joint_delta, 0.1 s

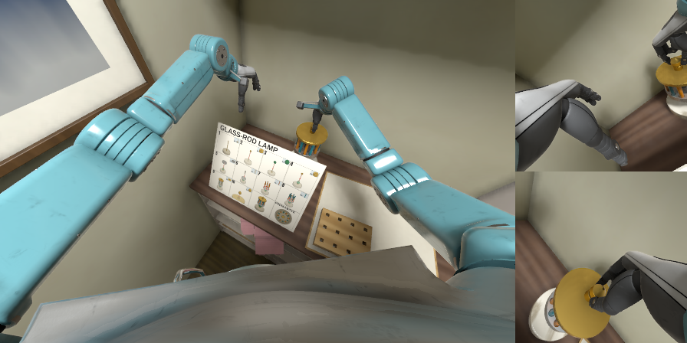R joints 45 24 -26 81 12 -84 42, 600 -304 249, 0 1 -100, 91 -42 0, 10, tips 12 29 124, 16 62 126, 7 44 64. L joints 76 -7 -48 40 47 -57 0, 656 -57 355, 10 -11 -99, -80 58 -15, 96, tips 15 12 123, 21 -106 124, 4 -106 125. Torso joints 455. Base. Camera 100 -10 701, 57 -8 -82, -14 -99 0

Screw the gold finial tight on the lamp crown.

R529437494446373407669490t508523492i503478491m500501499 L499501500503500499501500 B500500500
